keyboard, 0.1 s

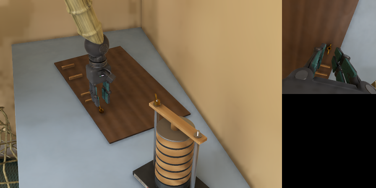R -156 864 1181, -1 100 0, -88 0 -47, 30. Base. Camera 942, 0 58 81, 100 0 0

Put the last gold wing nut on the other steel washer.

> f13
